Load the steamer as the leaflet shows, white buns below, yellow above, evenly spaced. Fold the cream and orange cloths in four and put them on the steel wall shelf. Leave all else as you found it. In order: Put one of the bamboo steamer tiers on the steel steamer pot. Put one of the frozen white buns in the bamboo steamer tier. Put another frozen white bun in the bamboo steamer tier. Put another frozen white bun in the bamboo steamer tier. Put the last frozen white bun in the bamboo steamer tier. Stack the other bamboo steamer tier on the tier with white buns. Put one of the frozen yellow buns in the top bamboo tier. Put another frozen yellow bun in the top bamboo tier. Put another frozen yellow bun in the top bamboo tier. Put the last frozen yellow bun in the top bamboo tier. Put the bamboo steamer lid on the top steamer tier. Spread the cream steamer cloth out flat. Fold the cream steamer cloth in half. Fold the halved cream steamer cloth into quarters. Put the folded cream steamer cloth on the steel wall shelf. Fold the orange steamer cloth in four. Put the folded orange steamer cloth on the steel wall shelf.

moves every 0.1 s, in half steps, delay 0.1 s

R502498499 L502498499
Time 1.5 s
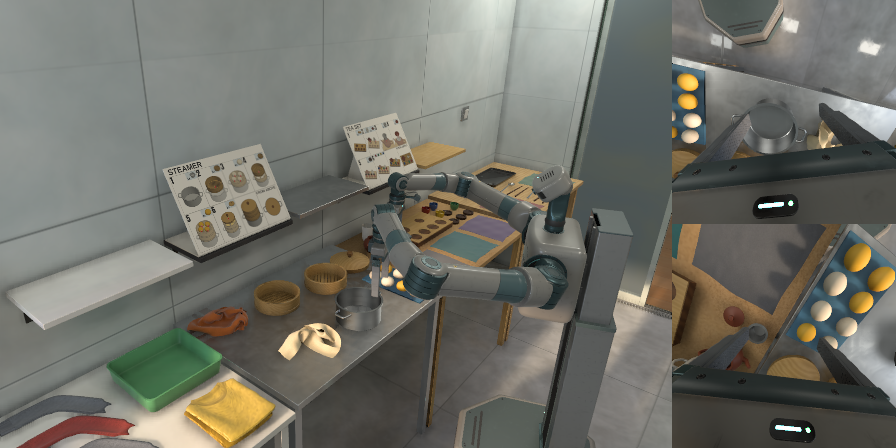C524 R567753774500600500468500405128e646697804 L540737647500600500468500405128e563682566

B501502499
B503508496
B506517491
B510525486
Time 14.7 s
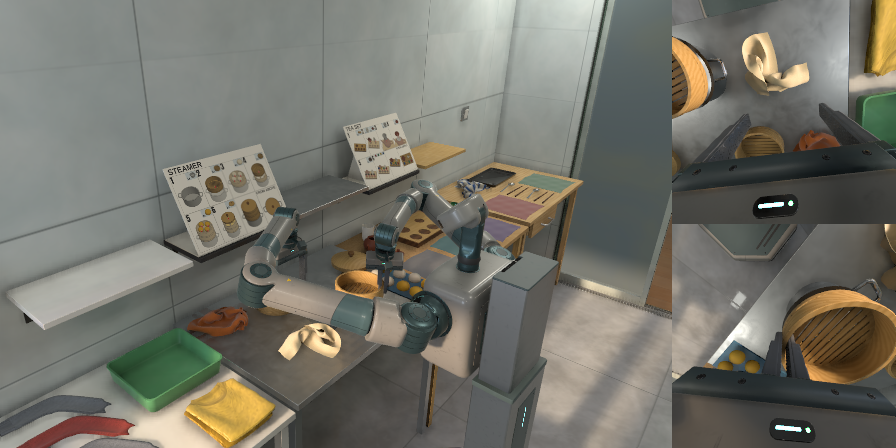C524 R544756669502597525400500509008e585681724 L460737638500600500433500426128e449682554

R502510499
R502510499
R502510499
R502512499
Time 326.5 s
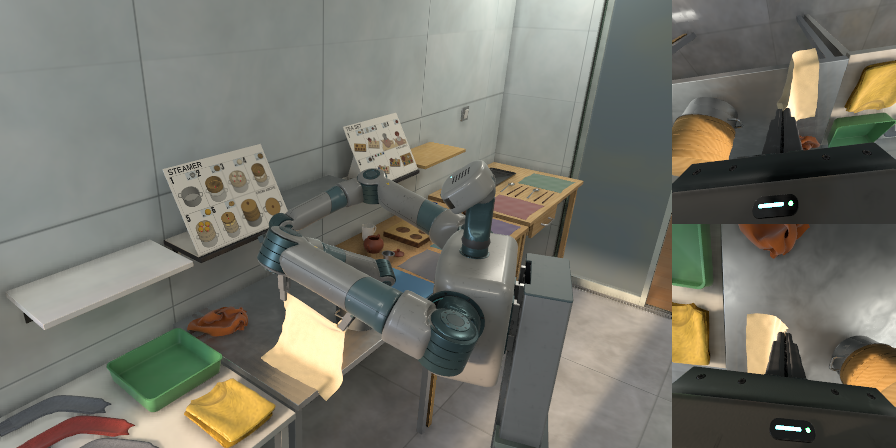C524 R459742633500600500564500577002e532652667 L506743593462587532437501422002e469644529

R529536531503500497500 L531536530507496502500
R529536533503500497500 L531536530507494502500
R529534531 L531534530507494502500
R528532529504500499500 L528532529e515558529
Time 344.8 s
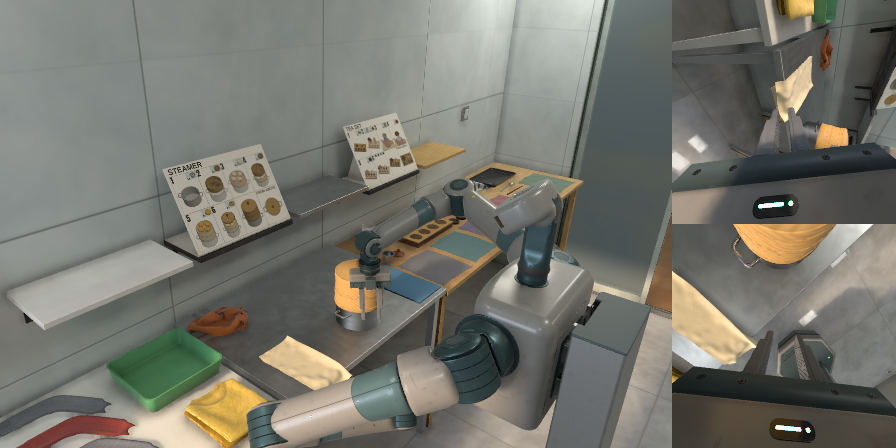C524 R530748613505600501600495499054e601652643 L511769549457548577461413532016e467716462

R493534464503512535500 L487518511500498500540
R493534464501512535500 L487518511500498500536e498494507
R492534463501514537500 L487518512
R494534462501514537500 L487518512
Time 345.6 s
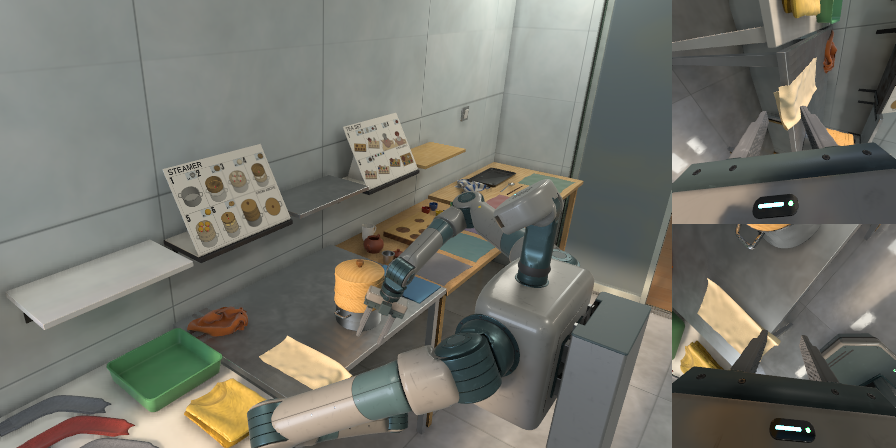C524 R527760602466594508592535483060e611666647 L507776554456548576461413532060e467715463

R490536468501512537500 L487518511
R490540468503512537500 L487518512
R488544468503514537500e514608485 L487518512
R487548471503514537500e514612479 L487518512
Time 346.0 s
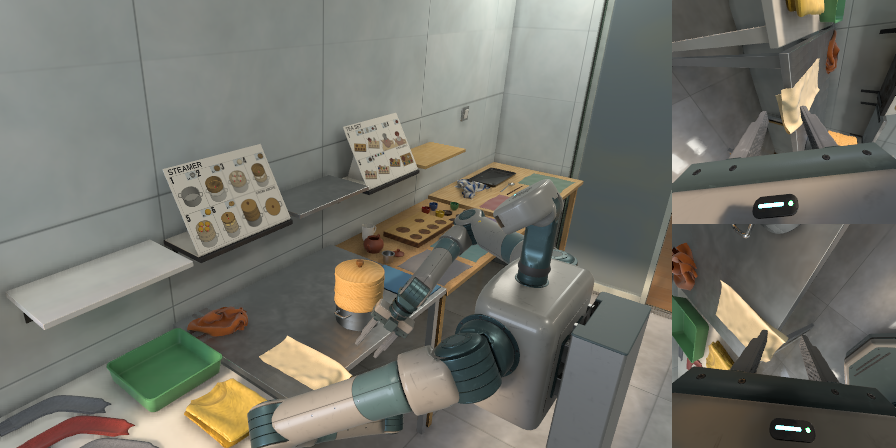C524 R525767596447584512581554477060e615682647 L504780556456548576461413532060e468716463

R485550471504514539500e517616474 L487520512
R483550474504514539500 L487518512
R483550474504514539500 L487518512e499498511
R486548475503514537500 L487518511e499496511
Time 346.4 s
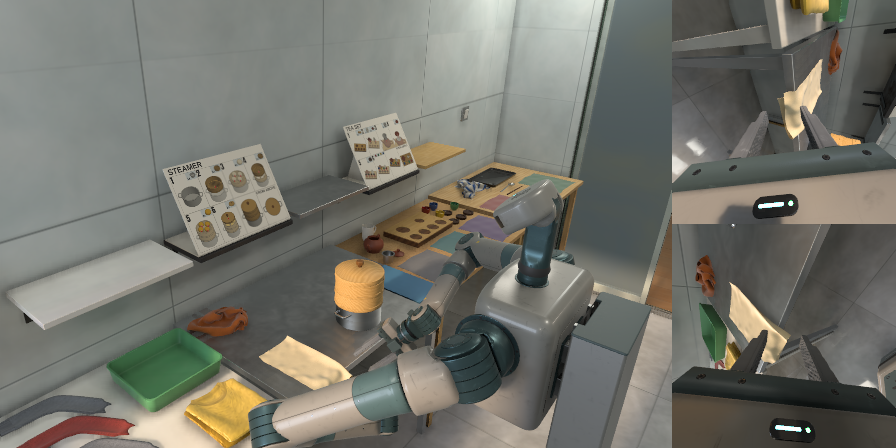C524 R522776591432570519565571472060e617702642 L502783558456548576461413532060e468716463

R488546476505512534500 L488516510
R490540480503510530500 L490516507
R493532483503508524500 L494512506
R494524487502506518500 L493510504499500503500
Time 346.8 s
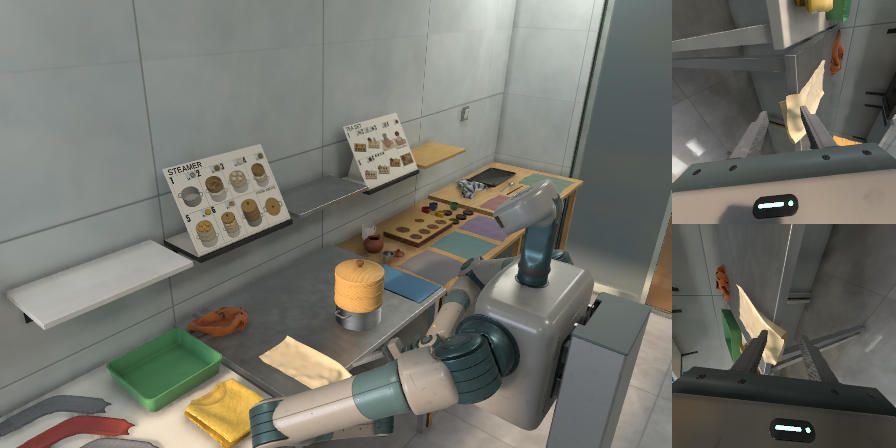C524 R520784588420555526547583469060e620720635 L500786561456548576461413532060e468716465

R497514490502504512500 L497504503
hold
L502498499500500500500
R502498499
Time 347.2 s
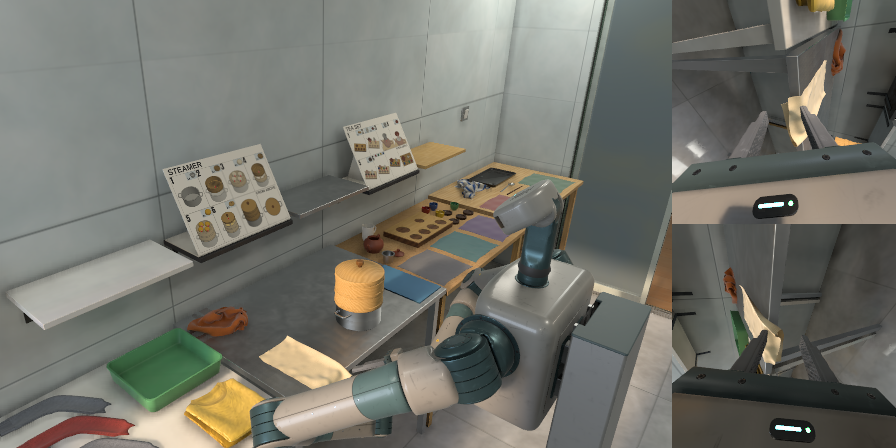C524 R519788586417547529538587468060e622727631 L499788561456548576462413532060e468717465

hold
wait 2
R495498504500500500530 L495500504500500500530
R489500506 L490504509
R480502510 L485506517
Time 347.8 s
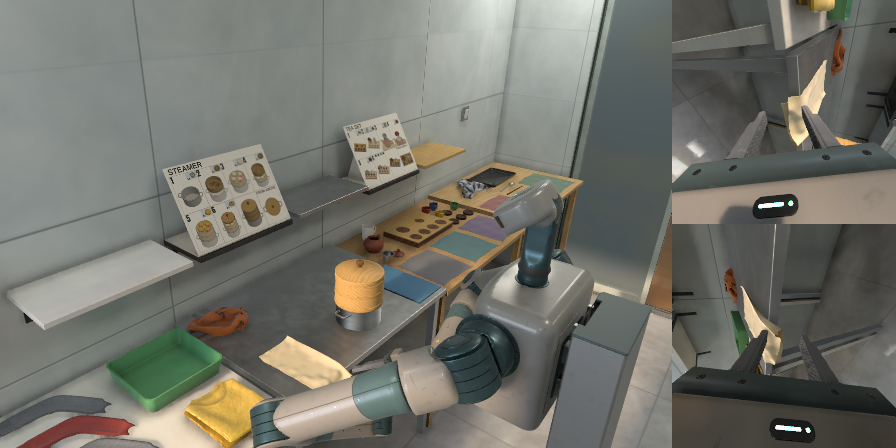C524 R519788586417547529538587468060e622727631 L498788561456548576462413532081e468717465

R475502514 L483510524
R472502517e480488504 L481510527502502499500
R472502517 L479510528
R471500515 L479506528e497488518
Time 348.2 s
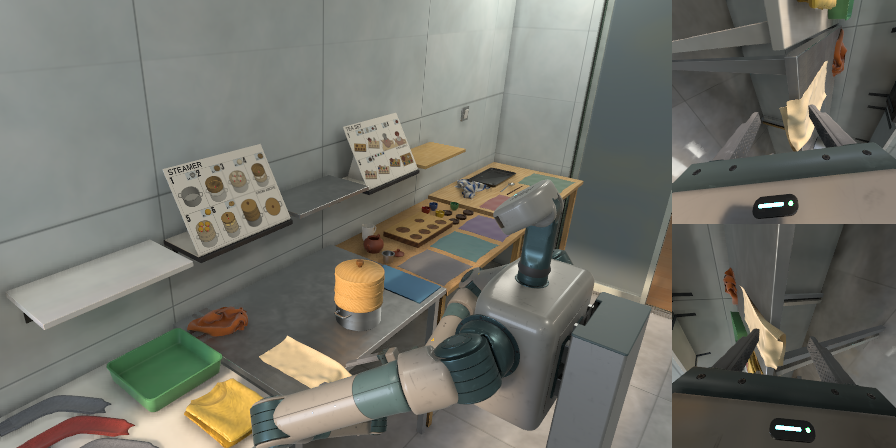C524 R515789589417547529538587468090e620726631 L495790565456547576462413532090e468716467

R470500512 L480502529
R468498512 L482500531
R468498512 L482498531
R468498512 L482498531
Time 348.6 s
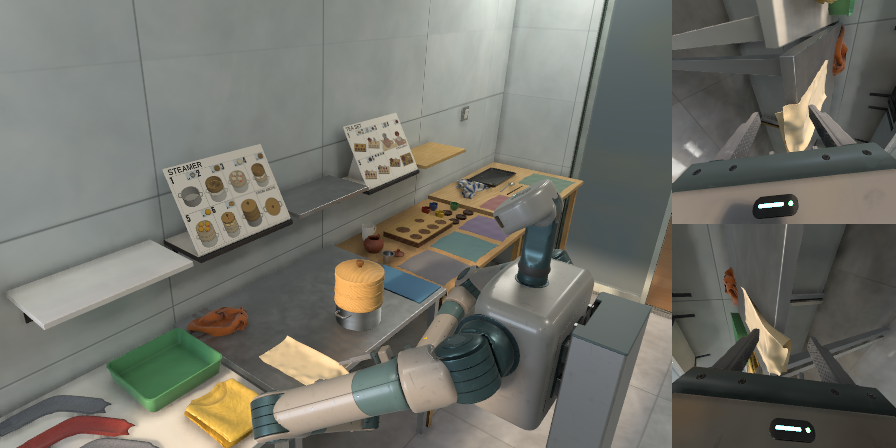C524 R509789591417547529538587468090e617724631 L492791571457547577462413532090e468715470

R470498512 L484496530
R474492510 L485488526
R477486507 L490478520
R485476505 L495468510e491476511
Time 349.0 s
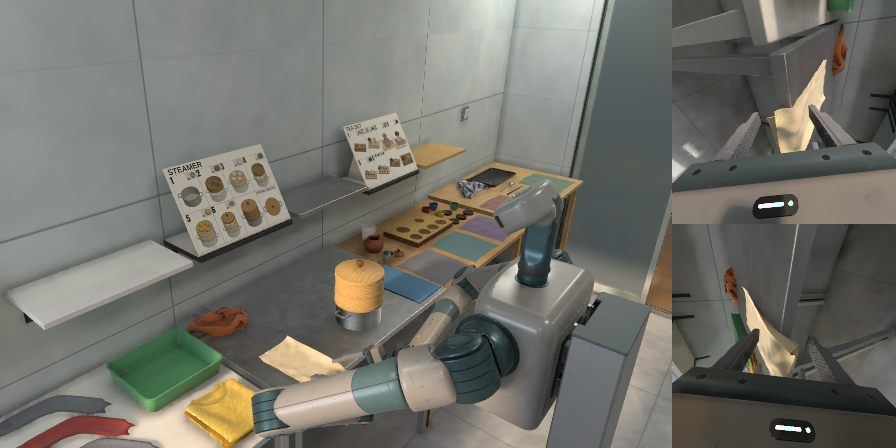C524 R504789594417547529538587468090e614724631 L488790576457547577462413532090e468714473

R492468502e487478511 L499464503
R500464500 L501462497
R505464496 L503462497
R505466496 L503462497
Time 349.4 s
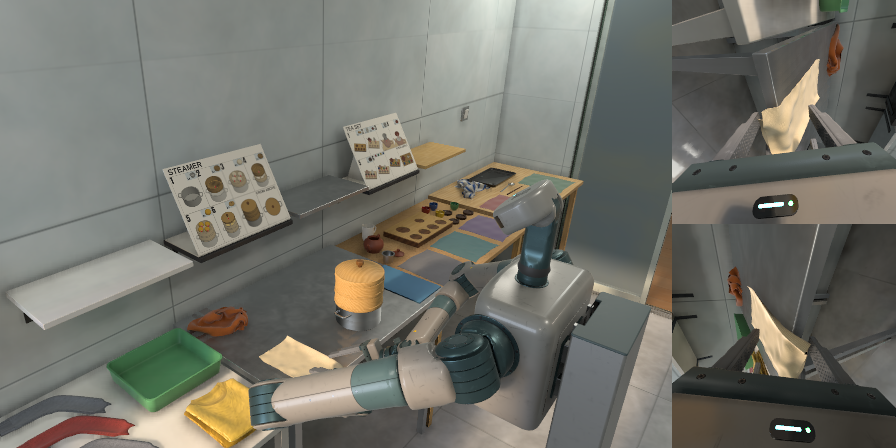C524 R502784594417547529538587468090e612721632 L488785578457547577462413532090e466710474

R505468496 L505466494
R503474497 L503474497
R503482497 L503480497
hold
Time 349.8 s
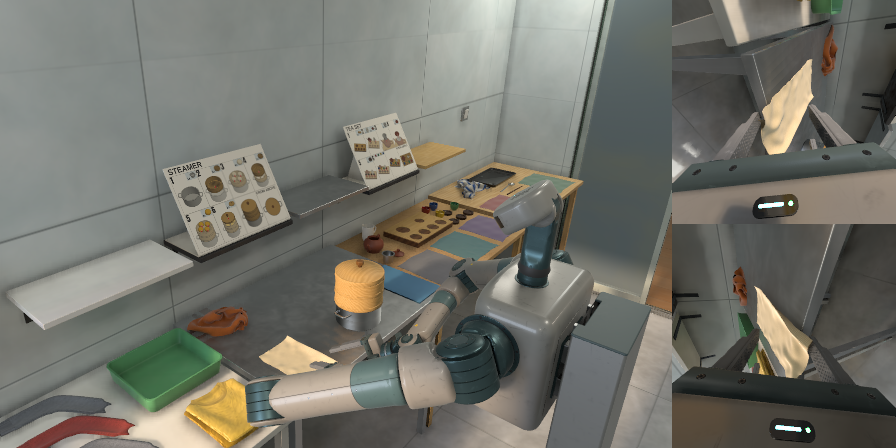C524 R502779594417547529538587468090e612718634 L488779577457547577462413532090e465707473

R502494499 L501492497
hold
hold
hold
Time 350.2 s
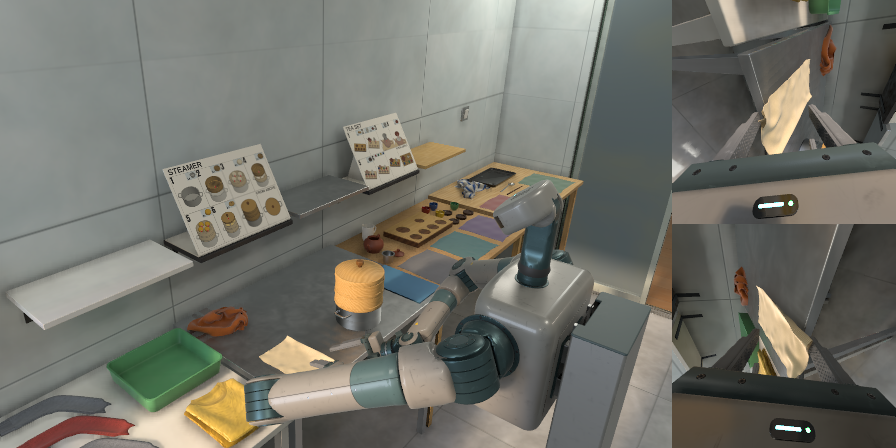C524 R502778594417547529538587468090e612718634 L488778577457547577462413532090e465706472

R502498499 L501496496
L501494491
L500492487500498500500
L500492487
L501492489
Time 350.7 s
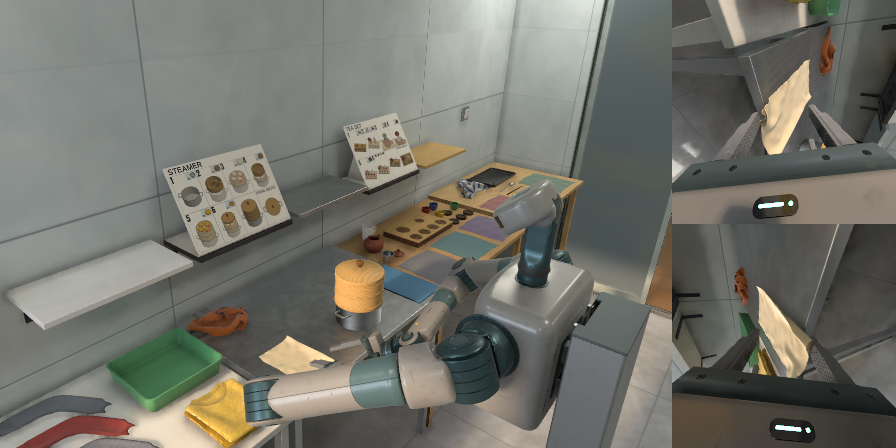C524 R502778594417547529538587468090e612718634 L488777576457547577462413532090e464706471

Le497490503
hold
hold
L502500499
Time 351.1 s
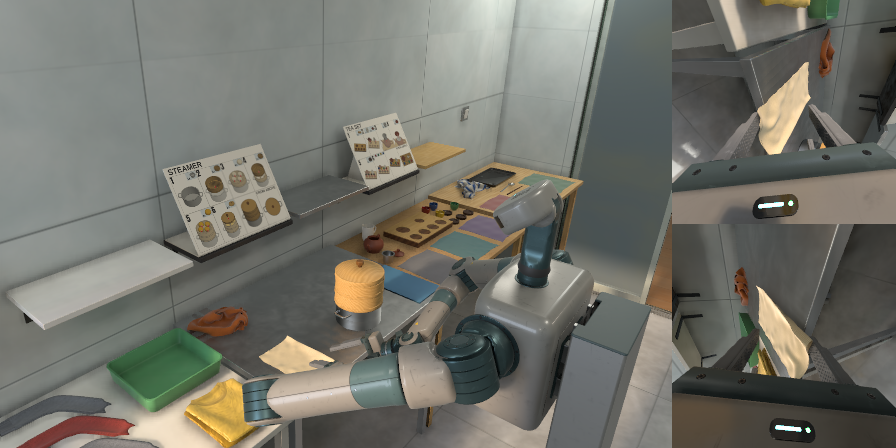C524 R502778594417547529538587468090e612718634 L488776575456547576461413531090e464705471

R501498497500500500460 L502500499500500500460
R501498497500500500460 L502498499500500500460
R502498499500500500460 L502498499500500500460
R502498499500500500460 L502498499500500500460
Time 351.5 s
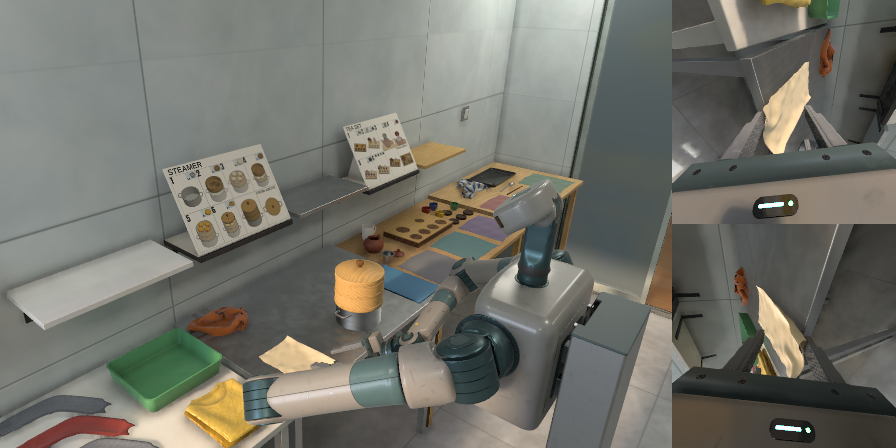C524 R502778594417547529538587468048e612718634 L488777575456547576461413532050e464705472

R502498499500500500460 L502498499500500500460
R502498499500500500481 L501498497500500500460
L501498497500500500488
hold
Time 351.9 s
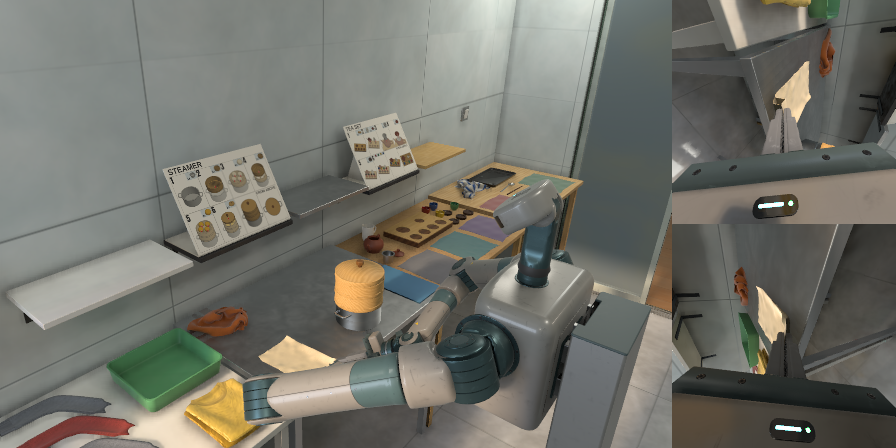C524 R503778594417548529538587468002e612718634 L488777575456548576461413532002e464705472

hold
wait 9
R496482501 L495482504
R490464507499500498500 L490464507
R483440514497500499500e485454519 L481442514497500499500
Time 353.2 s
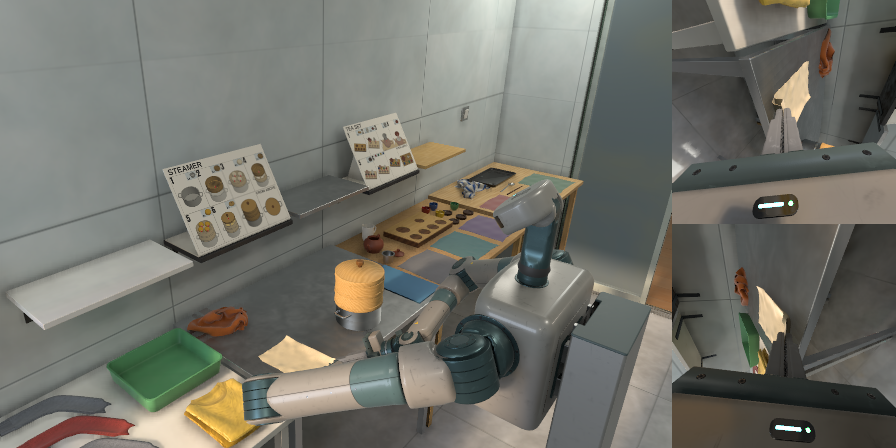C524 R502777594417548529538587468002e612717634 L488775575456547576461413532002e464704471

R480426517497500497500e482442522 L476428518497502497500
R477416520e483434524 L472418524497502497500
R476412522497500497500e481434521 L469416522
R476412522e483434520 L471416522497500499500
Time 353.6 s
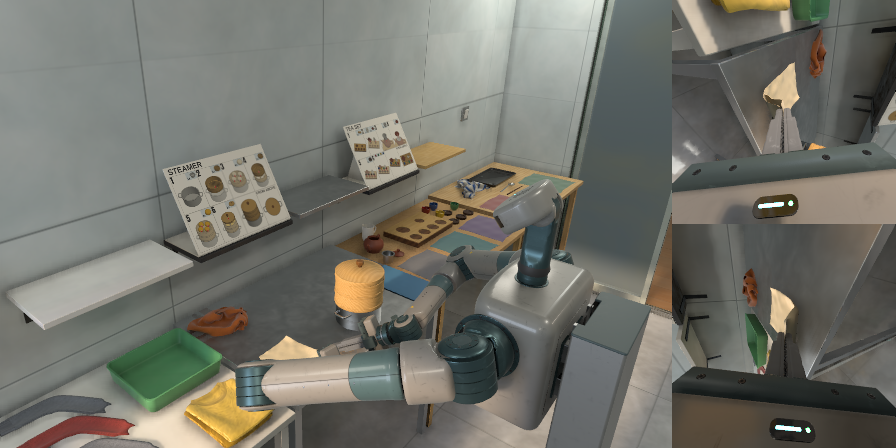C524 R498764598418549528540586467002e610709638 L483763579457549576460415533002e461695471

R474414523e485434519 L472416524497500499500
R474414523499500498500 L470416524497500497500
R472414524497500497500 L468416525
R470414524 L470416524499500496500e494426502
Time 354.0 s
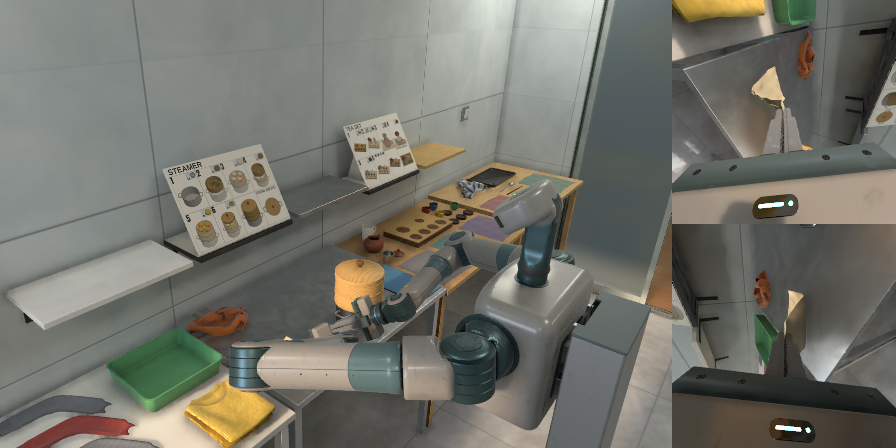C524 R493748602418551527541584466002e607694642 L477747583458551575459416535002e457679471

R468414525497500497500 L468416525e494420502
R469416527e489454506 L468416525497500497500e497422503
R470418526e485432507 L468418525e501428502
R470416524497500499500e485428505 L470416526e500428500
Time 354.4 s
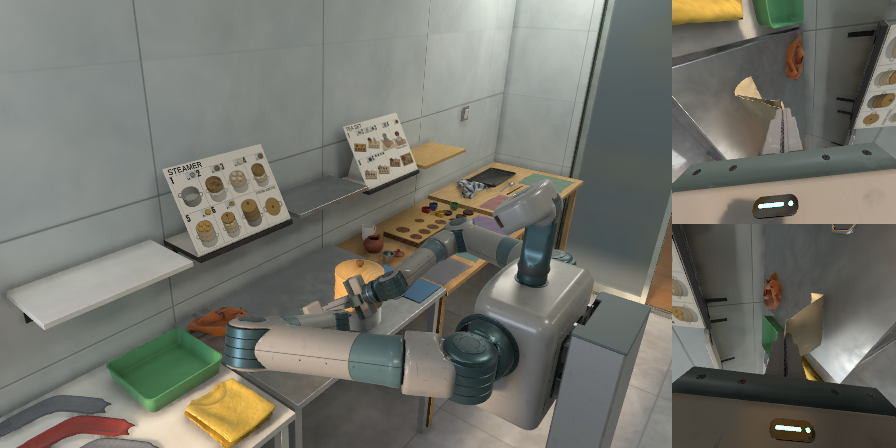C524 R488735607419553527543583465002e605686643 L472735588459553575458417536002e457668472

R470414524e485420507 L472416524499500498500e503428501
R472414524497500497500e487434500 L472414524499500496500
R473414521497500497500e489436499 L471414522
R476412522e491434497 L473412521497500497500e508454499
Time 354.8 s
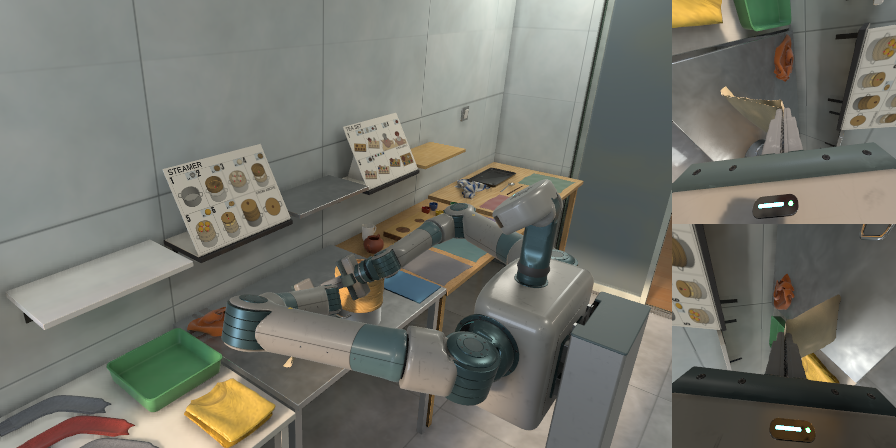C524 R482720611420554526544582463002e603673644 L466720592460554574456418536002e457655471

R475412520499500496500e491434497 L475412520e513432502
R477412520497500497500e489436493 L476414518497500497500
R478410517497500497500 L478410517497500497500
R480410517497500497500 L480412517
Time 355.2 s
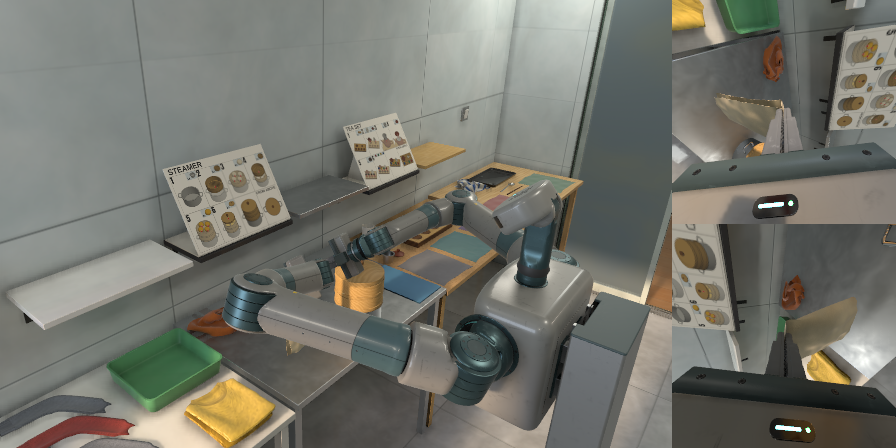C524 R477705615421556525545581462002e602661644 L462705596461556573455419538002e459643471

R480410517497500497500 L482412516497500497500
R480410517497500497500 L480412517497500497500
R480410517497500497500 L480410517497500497500
R482410516 L481410514497500497500e525440507
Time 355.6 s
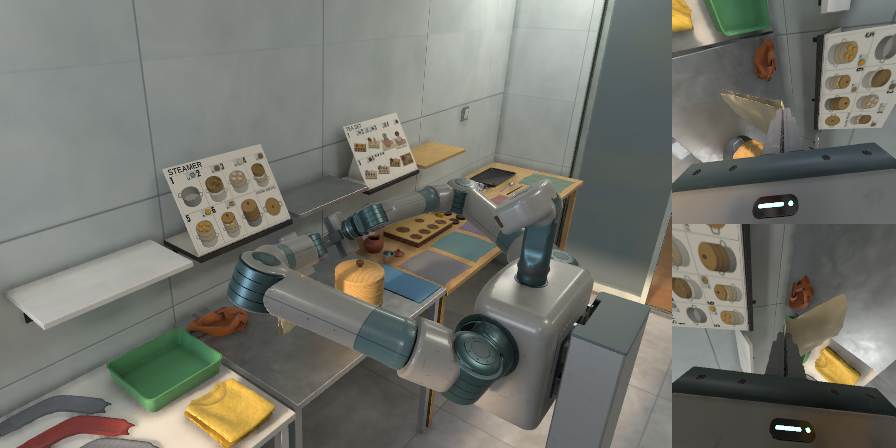C524 R474690618422558524547579461002e601651642 L458690599462558572453421539002e463631470

R482412516499500496500 L481412514497500497500e526444509
R483418514499500496500 L483418514e524452509
R485426511 L485428513497500497500
R488440510497502499500 L488440510
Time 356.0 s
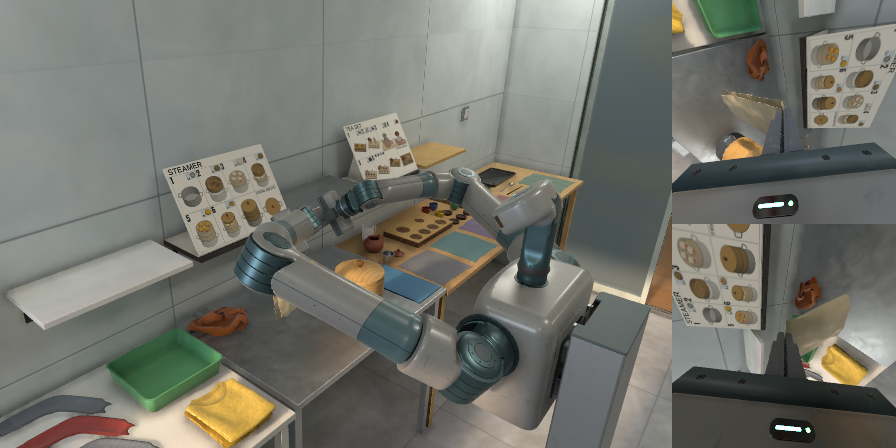C524 R470675621424560523549577460002e600641640 L454676602463560571452423541002e467621471

R492454507 L492454507
R495472504e493484492 L497472503
R500486500500500500500
hold
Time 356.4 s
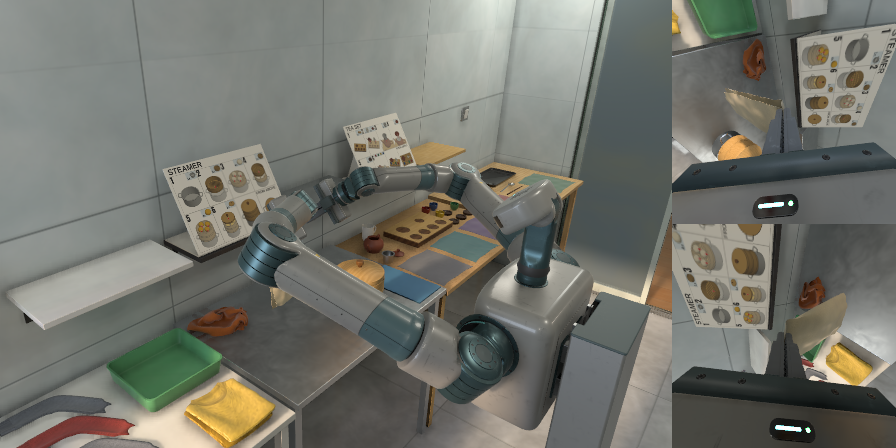C524 R468668623424561523549577459002e598637638 L453668604464561570451423542002e469617472

hold
R502498499
hold
R502492499e496498499 L501492497e500496506
